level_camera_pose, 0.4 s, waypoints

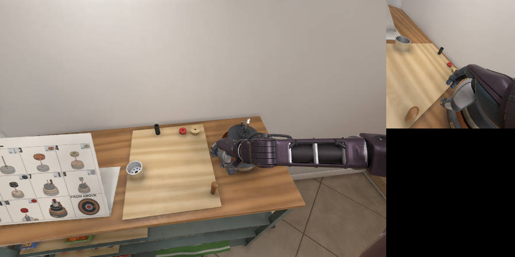R 84 518 323, -16 99 1, -44 -8 90, 31, tips 13 17 104, 20 61 105, 5 61 105, -8 33 56, -18 33 50. Base. Camera 663, 0 75 67, 100 0 0
R521629331484599501456492590031t500500500i500500500m500500500r500500500l500500500 B500500500

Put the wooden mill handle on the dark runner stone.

R521638320500600500442500582031
